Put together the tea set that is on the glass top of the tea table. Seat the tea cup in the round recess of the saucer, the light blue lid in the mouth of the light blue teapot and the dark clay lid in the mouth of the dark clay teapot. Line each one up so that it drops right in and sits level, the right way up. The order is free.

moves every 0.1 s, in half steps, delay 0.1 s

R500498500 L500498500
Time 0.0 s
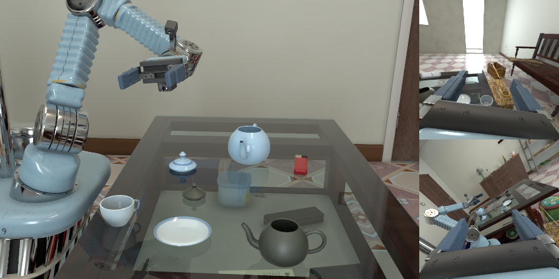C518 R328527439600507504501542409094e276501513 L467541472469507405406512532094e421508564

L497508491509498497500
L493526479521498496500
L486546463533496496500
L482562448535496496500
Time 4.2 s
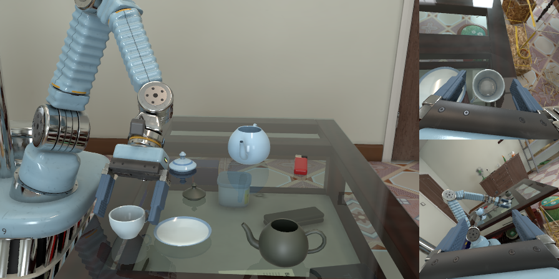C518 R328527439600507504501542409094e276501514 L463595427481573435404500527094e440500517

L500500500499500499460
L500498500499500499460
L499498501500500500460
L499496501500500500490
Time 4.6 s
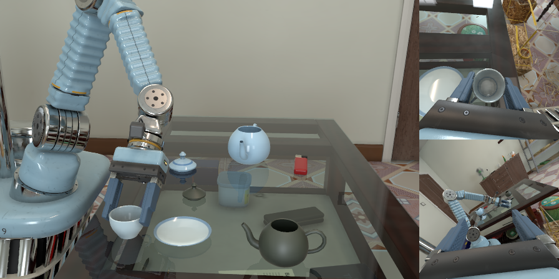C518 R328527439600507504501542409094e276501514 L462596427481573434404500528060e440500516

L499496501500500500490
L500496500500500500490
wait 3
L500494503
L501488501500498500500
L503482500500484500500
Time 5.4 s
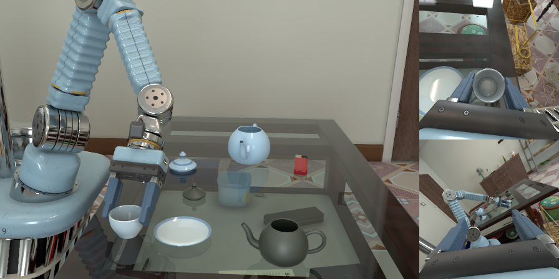C518 R328527439600507504501542409094e276501514 L462596427482573434404500527060e440500516

L506476500500470500500
L508470500500462500500
L513466501500462500500
L520466500500462500500
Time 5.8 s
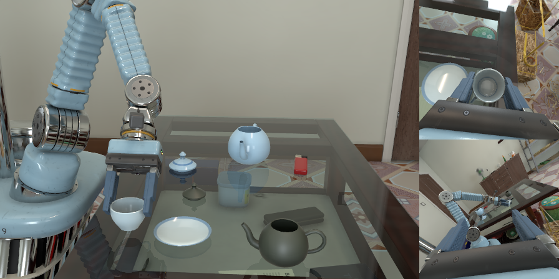C518 R328527439600507504501542409094e276501514 L464591427495573432400500507060e436499521

L527470499499462499500
L528482497499462499500
L530492499499460499500
L525500500500462500500
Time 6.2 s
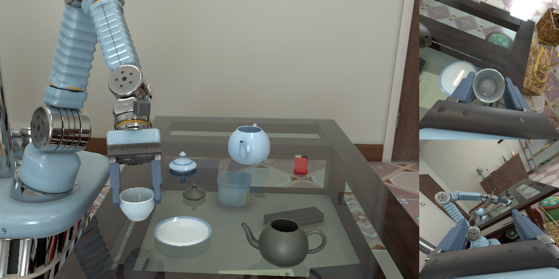C518 R328527439600507504501542409094e276501514 L469587427514573433402501480060e431497524

L521502502500464500500
L513502501500476500500
hold
L501496501
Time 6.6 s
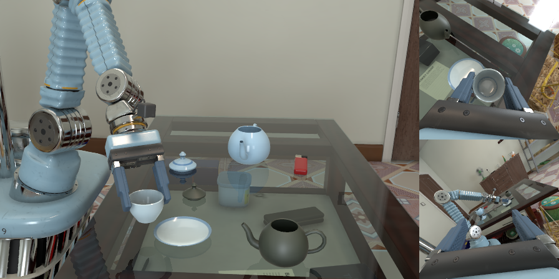C518 R328528439600507504501542409094e276501514 L473588427527573438408501460060e425495518

hold
hold
L517496500
L535498499500500503500
L550500499
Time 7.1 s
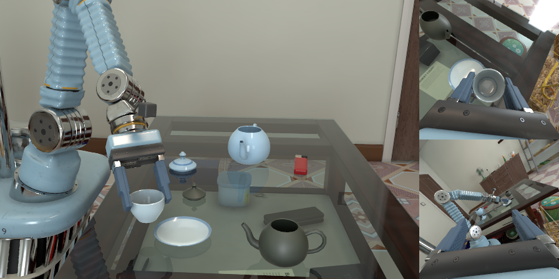C518 R328527439600507504501542409094e276501514 L474587427527573438408501460060e426496518

L555502496
L551506497499500499500
L544512499
L528516500
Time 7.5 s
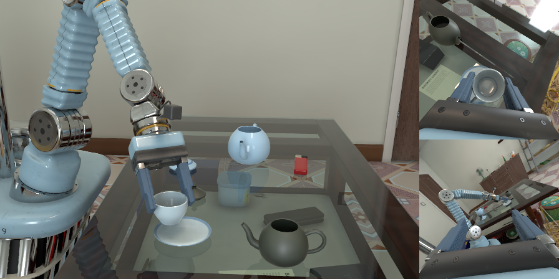C518 R328527439600507504501542409094e276501514 L485589426526574437408499461060e433498516

L517518500
L506516500
L501514501
L499510501
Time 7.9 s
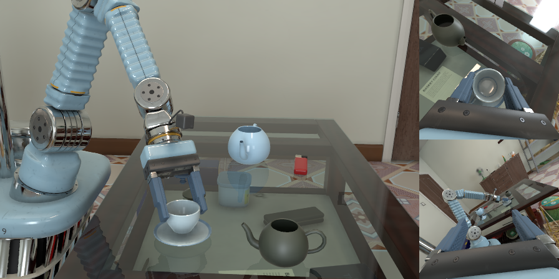C518 R328527439600507504501542409094e276501514 L489593425527573437408500461060e439499514

L497508503
hold
L499500501500500500526
hold
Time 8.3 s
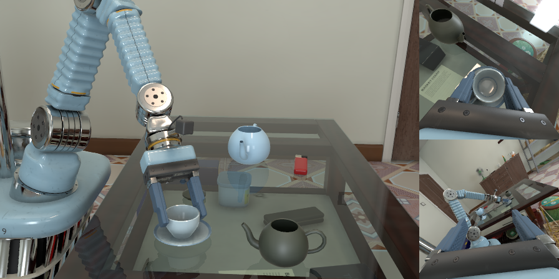C518 R328527439600507504501542409094e276501514 L489595426527573437408500461060e440500514

hold
hold
hold
hold
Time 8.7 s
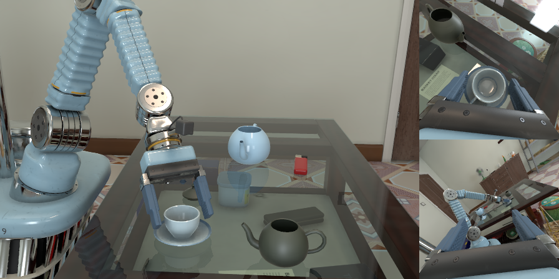C518 R328527439600507504501542409094e276501514 L489595426527573438408500461086e440500514

L500484503
L501468510
L504456530500498500500
L504452552500496500500
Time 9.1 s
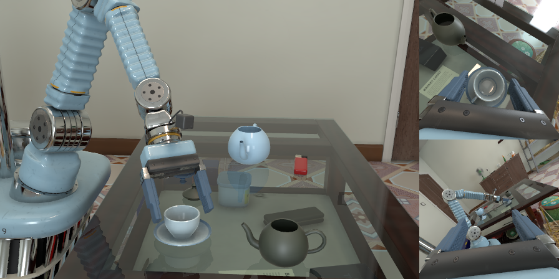C518 R328527439600507504501542409094e276501514 L489591427527573437408500461086e438499515

L504460581500496500500
L508474605500494500460
L508492613500492500460
L509504615500492500460e464502563
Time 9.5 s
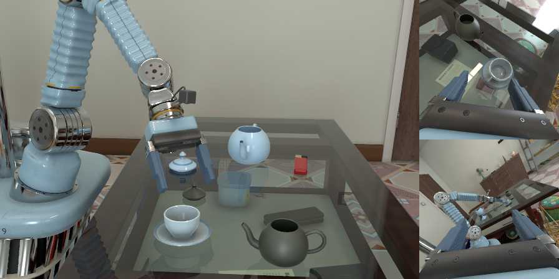C518 R328527439600507504501542409094e276501513 L490585444529573438410500457078e427496525

L508510605500492500473
L508510593500494500500
L507510575500494500500
L504508555
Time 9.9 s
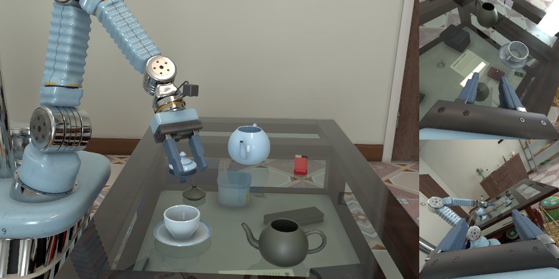C518 R328528439600507504501542409094e276501513 L492587464533573439412500453044e420497537

L503504528501498501500
hold
hold
hold
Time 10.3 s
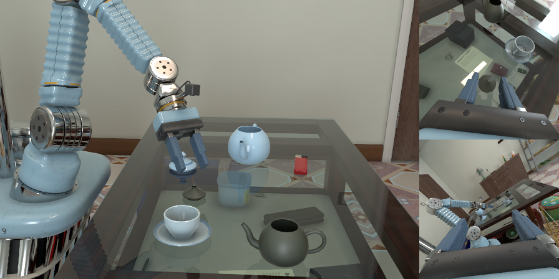C518 R328528439600507504501542409094e276501513 L492588470533573440413500451044e418497539

hold
L501506496501498499500
L504518490
L506528486
L507530487
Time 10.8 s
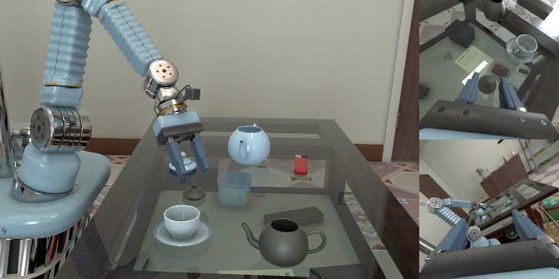C518 R328528439600507504501542409094e276501513 L493590468534573441413500451044e421497539

L504526490
L501518496
L500508500
hold
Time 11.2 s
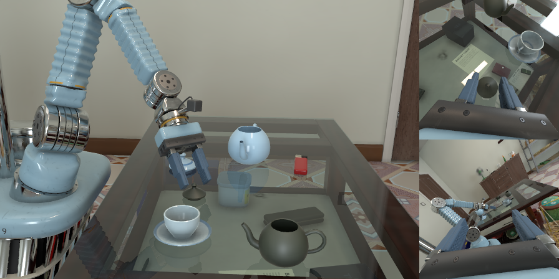C518 R328527439600507504501542409094e276501513 L494596466534573441413500451044e428499540

hold
L500496503500498500460
L499498501500500500460
L500498500500500500466
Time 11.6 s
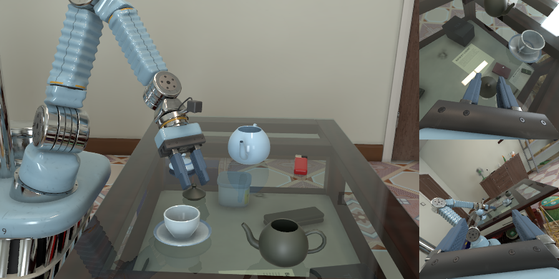C518 R328528439600507504501542409094e276501513 L494596466534573441413501450027e429500541

L500498500
hold
hold
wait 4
L500484500
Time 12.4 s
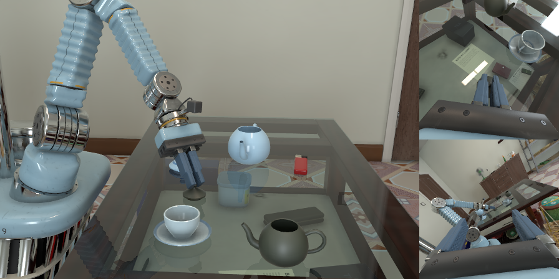C518 R328527439600507504501542409094e276501513 L494596466534573441413501450011e429500541

L501470499
L507450490499498499500
L516434479
L527426456500498500500
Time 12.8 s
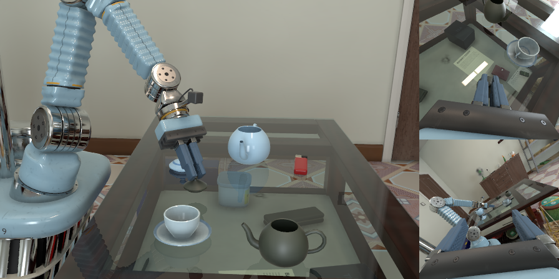C518 R328527439600507504501542409094e276501513 L495589465535573441414501450011e424498537

L539428437500496500500
L549442421499494501500
L553456414497494500500
L557470407499494499500
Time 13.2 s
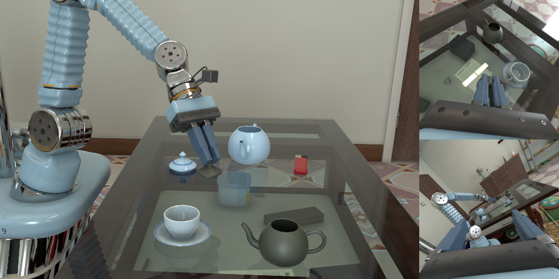C518 R328528439600507504501542409094e276501514 L503577452536574443415500447011e422495526

L557478404
L559484406499496499500
L557490407497494500500
L553496411497494500500
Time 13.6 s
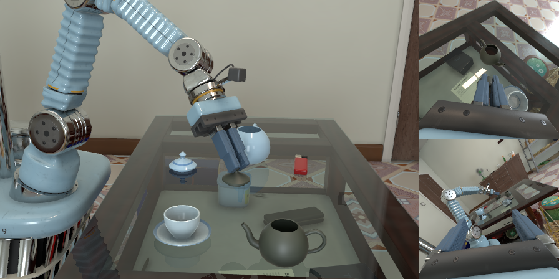C518 R328527439600507504501542409094e276501514 L515573432538574444417500444011e434498514

L547500422497494497500
L534500441
L524500456499498499500
L511498477
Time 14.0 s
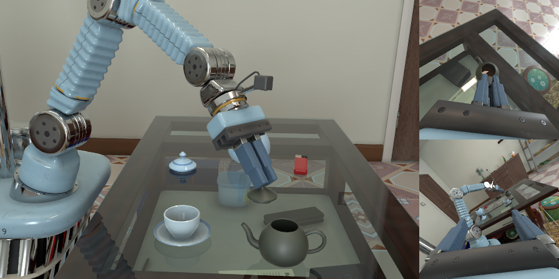C518 R328527439600507504501542409094e276501514 L524574418540573445419500441011e449505508

hold
hold
L499498501
hold
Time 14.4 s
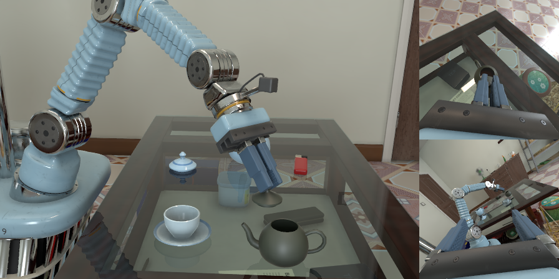C518 R328527439600507504501542409094e276501514 L525574416540573445419500441011e451506506

hold
L506496494
L513496485
L519498476
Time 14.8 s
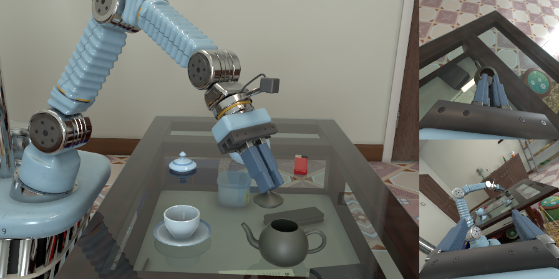C518 R328527439600507504501542409094e276501514 L526575415540573445419500441011e452507506

L521500473501498499500
L520506475
L516510479
L513516490
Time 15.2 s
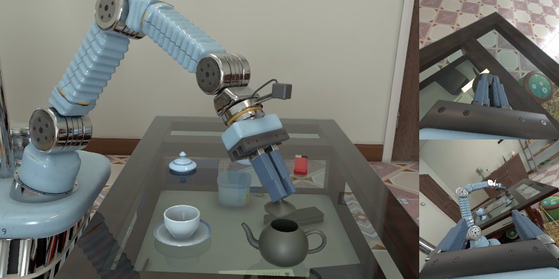C518 R328527439600507504501542409094e276501514 L530576409541574446419501441011e455510500

L506518494
L501516499
L500514500e499502490
L499510501e497500491
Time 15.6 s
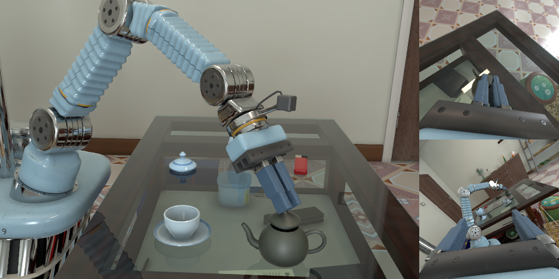C518 R328527439600507504501542409094e276501514 L531580408541574446420501441011e457512497

L499506501e499500493
Le499502496
L499498501500500500531
hold
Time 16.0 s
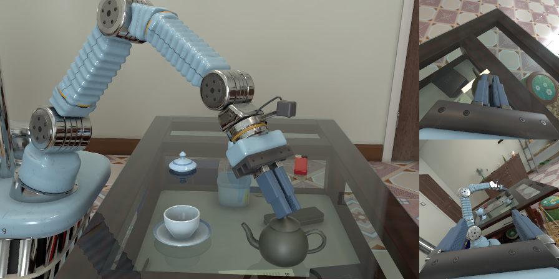C518 R328528439600507504501542409094e276501514 L531582408541574446420501441011e456512496

hold
hold
hold
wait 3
L497484506
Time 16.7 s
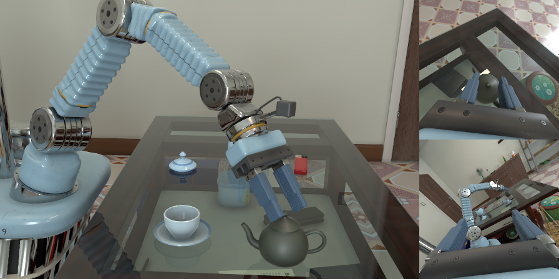C518 R328527439600507504501542409094e276501514 L531582408541574446419501441042e456512496

L494472514e486488506
L486464534e474476522
L474464554499502501500
L464472578
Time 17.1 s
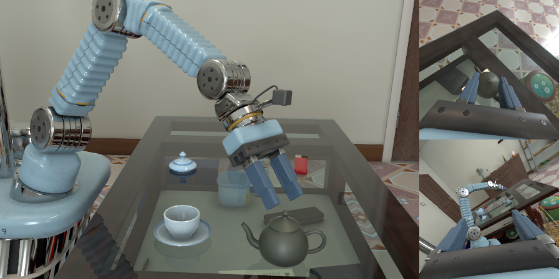C518 R328527439600507504501542409094e276501514 L529577413541573446419501441042e453509498

L457482593501504501500
L453490603
L451498607501504501500
L451504604
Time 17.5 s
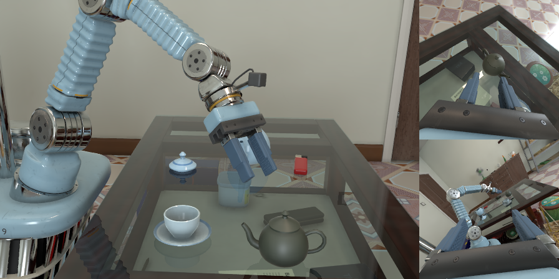C518 R328527439600507504501542409094e276501514 L521574431539574445418501442042e443502511

L454506604501504501504
L453508603503504503500
L451510604
L453512603501504501500
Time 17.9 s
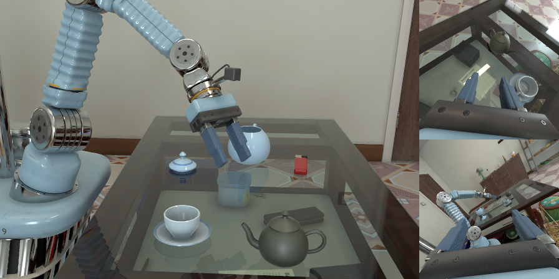C518 R328527439600507504501542409094e276501513 L511576452537574445417500444046e432497525

L454512604501504501500
L454514604503504503500
L453514603
L453516603501504501500
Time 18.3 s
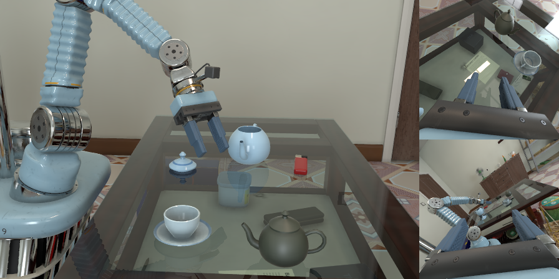C518 R328528439600507504501542409094e276501513 L501579473536575444416500446046e420497539

L454516602501504501500
L453516606503504503500
L454516602
L458514595503502503500
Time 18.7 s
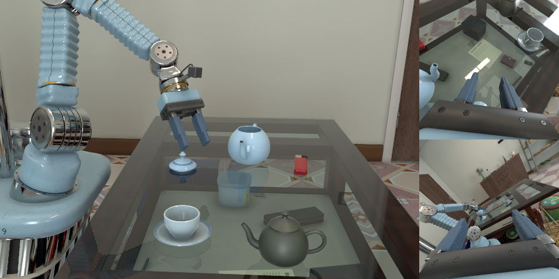C518 R328527439600507504501542409094e276501513 L492583494534575444414500448046e408501551

L463512585503504503500
L470510566
L480506548
L490502527
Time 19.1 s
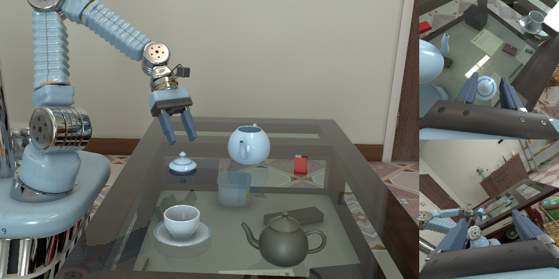C518 R328527439600507504501542409094e276501513 L485585509532576444413500450046e397504556

L497500511
hold
hold
hold
L504508496
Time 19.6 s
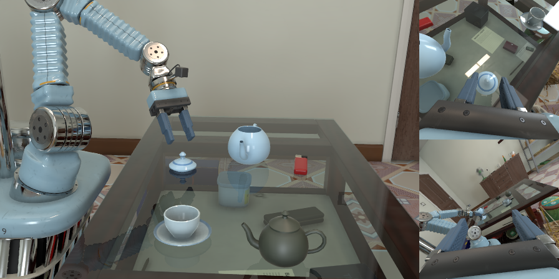C518 R328527439600507504501542409094e276501513 L484586511532576444413500450046e395504557

L507520490501502499500
L509532486
L507534487
L506528492
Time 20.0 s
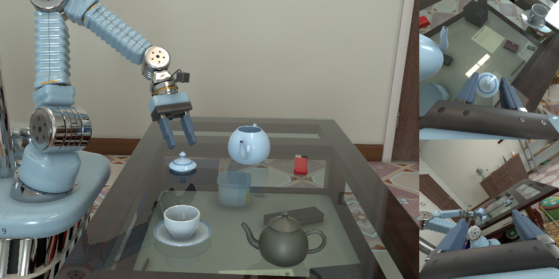C518 R328527439600507504501542409094e276501513 L485589509532577444413500451046e399504558

L503518497
L500510500
hold
L500498500
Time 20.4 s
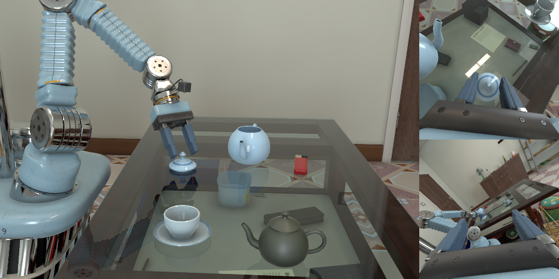C518 R328527439600507504501542409094e276501513 L486594508532577444413500451046e403505559

L500496500500500500460
L500498500500500500460
L501500501500500500460
hold
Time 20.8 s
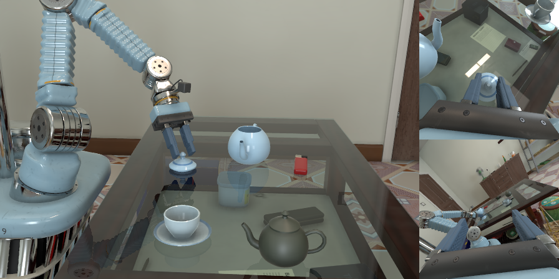C518 R328527439600507504501542409094e276501513 L486594508532577444413500451026e403505559

hold
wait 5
L500488500
L501476501500496500500
L506458503500484500500
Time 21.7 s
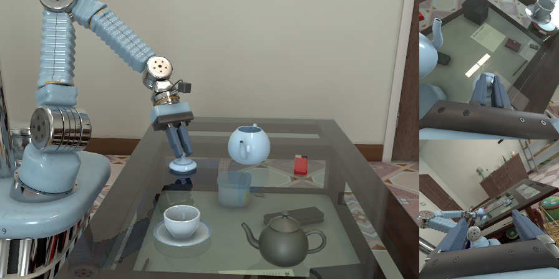C518 R328527439600507504501542409094e276501513 L486594508532577444413500451015e403505559

L513442507500472500500
L525426511500466500500
L539418517500464500500e466482443
L555424522499464501500
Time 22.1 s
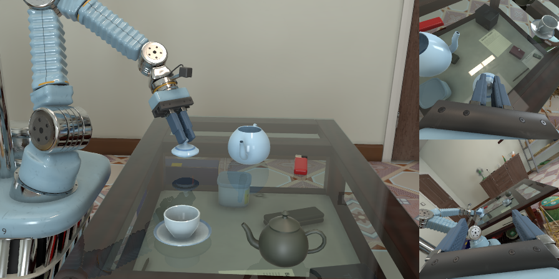C518 R328527439600507504501542409094e276501514 L489583509541577451422501437015e395501550

L571434529499462499500
L583450533499462499500
L587464534499462499500
L583480533500464500500
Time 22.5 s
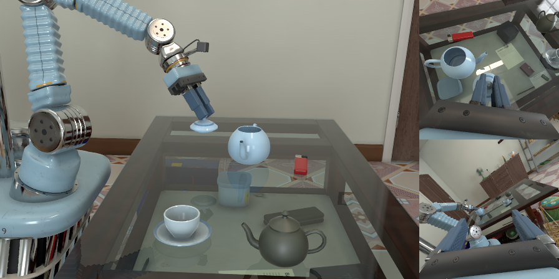C518 R328528439600507504501542409094e276501513 L502570514552577463442500419015e396497538

L573490532501462499500
L556496526500462497500
L541498521500464497500
L521500513500478500500
